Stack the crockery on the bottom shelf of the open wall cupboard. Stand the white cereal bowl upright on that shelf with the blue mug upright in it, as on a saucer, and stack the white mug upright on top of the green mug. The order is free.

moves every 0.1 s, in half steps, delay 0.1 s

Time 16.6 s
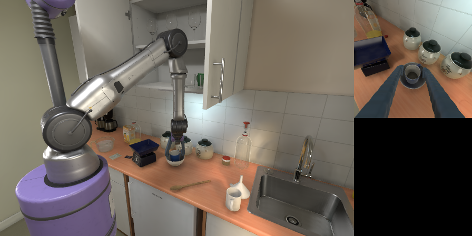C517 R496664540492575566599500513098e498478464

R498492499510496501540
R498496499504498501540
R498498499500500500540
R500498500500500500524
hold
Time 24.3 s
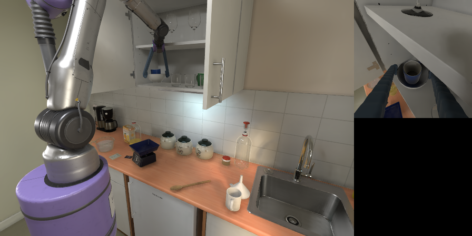C517 R456521603483571568597500524153e427420436

hold
R499492496
hold
hold
R499496498
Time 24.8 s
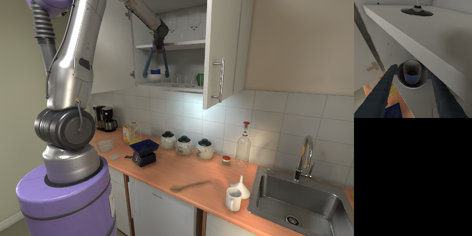C517 R456521603483571569597500524153e427420436

R499500498
R499504498
R499504496
R497504495
R497504497
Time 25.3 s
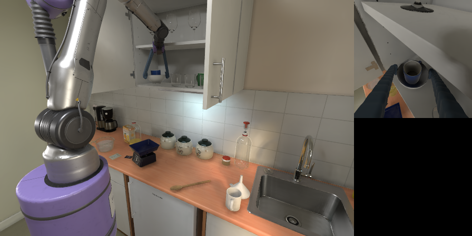C517 R457523603483571569597500524153e427420436

R497504497
R499504498
R499504498
R499504498
R499508498
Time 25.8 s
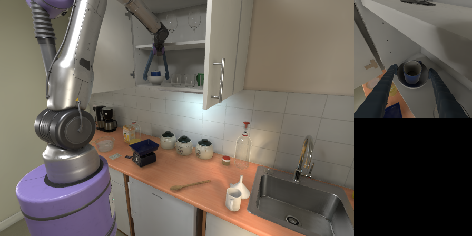C517 R456525603483570569597500524153e427420437

R498494499500500500500
R498494499
hold
hold
hold
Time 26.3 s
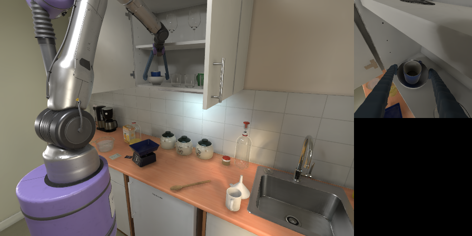C517 R456525603482570569597501524153e427420437

hold
R499498498499500498517
hold
hold
R498498499
hold
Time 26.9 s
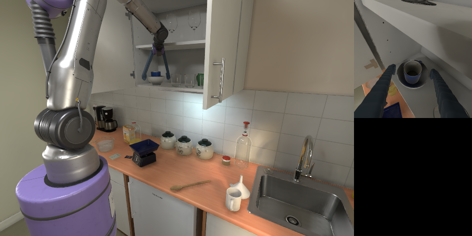C517 R456525603483571569597500524171e427420437

hold
R502492488
R506486475
R508478459
R506472445
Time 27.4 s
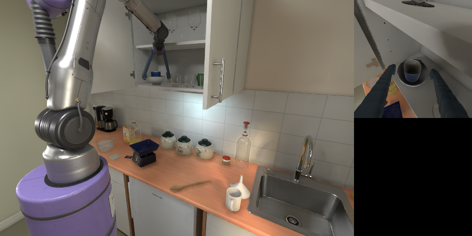C517 R458523598483571569597500524171e426418433

R499468427502500501500
R490466411504500501500
R474470400506502500500
R462482398504504499460
R465500397504504499460
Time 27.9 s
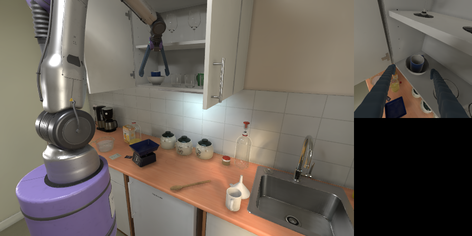C517 R454516575485566573598499522164e416411410

R478514395502504499460
R497528394500506500480
R508536398498504501500
R522540402495504503500
R533542406494504505500
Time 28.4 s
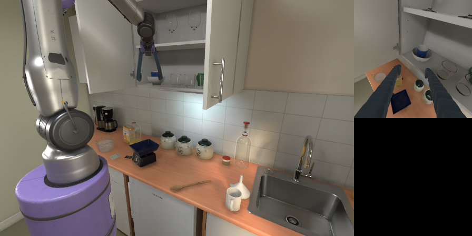C517 R453523547489563577599498516119e405409390

R541546408494504505500
R543546408494504505500
R543546408494506505500
R545548409495506503500
R544550411497506503500
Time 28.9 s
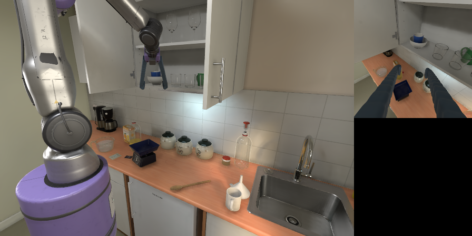C517 R464535522489562578599502512119e403409387

R543554413497506503500
R545556413495508503500
R545554413495508503500
R547556416495506503500
R551560422497506503500
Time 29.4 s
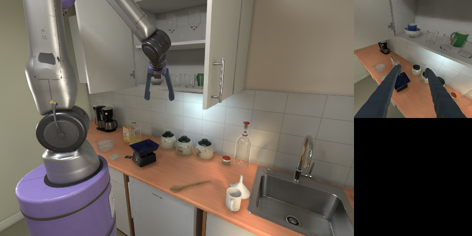C517 R476549499493560579600505505119e411409390

R554564425497506503500
R556566427497506503500
R555566429497506503500
R558566432499506504500
R562568435501508504500
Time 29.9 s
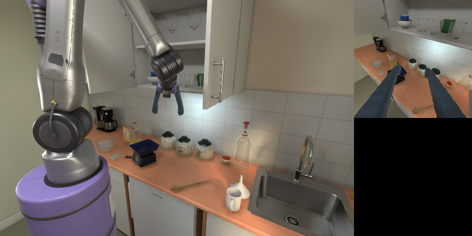C517 R491566480495558581600509500119e437413390

R563570438501510502500
R564570442504510501500
R564568447504512501500
R568570448504516499500
R570570450505518497500
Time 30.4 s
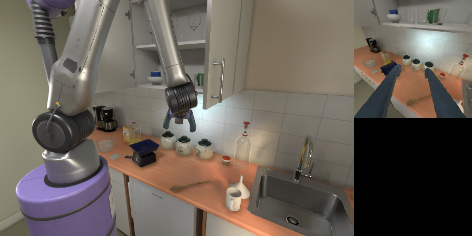C517 R508586465503553585599511490119e471427379

R568570454506518495500
R572570455506520495500
R574570458506522495500
R571568459504522495500
R573566460504522495500
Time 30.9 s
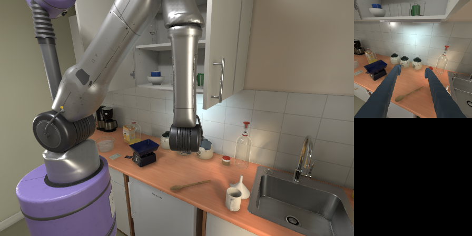C517 R528605452519546587596509474119e498448363

R577566461504522495500
R578566463502522492500
R578566465502524492500
R579564466502526492500
R580564464502526492500
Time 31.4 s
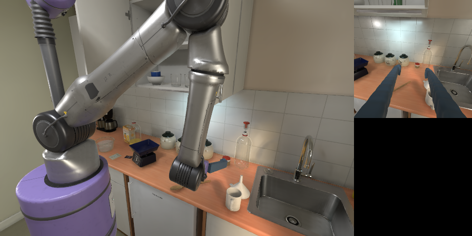C517 R549624442538540583590505456119e516473352

R580566464502526492500
R579566466504524493500
R575570468502524492500
R568574470502524492500
R552572480502520492500
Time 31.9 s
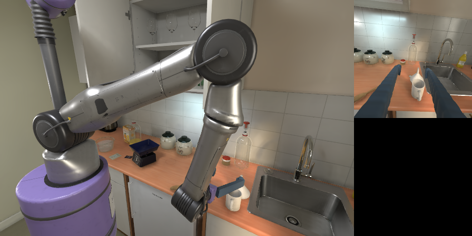C517 R569644433556534575580502440119e530500348

R536568490502514494500
R520552496499510498500
R508532500
R499512502
hold
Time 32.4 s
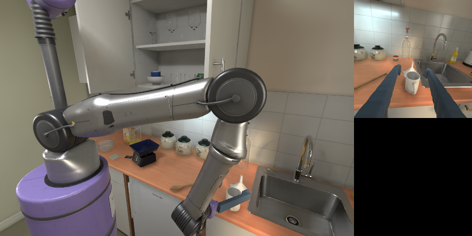C517 R575657432562532572576500435119e536517349

hold
hold
hold
R501510502
R506524506
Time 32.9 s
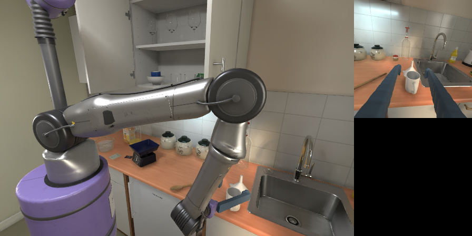C517 R575657432562533571575500434119e536517350

R511546512
R515562513
R514568515
R513562512
R507546511
